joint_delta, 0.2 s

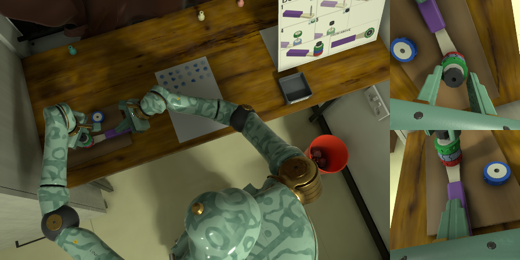R joints 63 13 -51 78 -128 71 -50, 603 52 43, 22 74 -64, 96 -28 -1, 0. L joints 102 19 -92 56 -123 108 38, 641 167 84, -1 0 -100, -58 81 1, 38. Torso joints 251. Base. Camera 167 58 1223, 22 -17 -96, -63 -78 0

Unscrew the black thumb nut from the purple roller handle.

R500498496492497501499500 L513499472499535477235500 B500500500
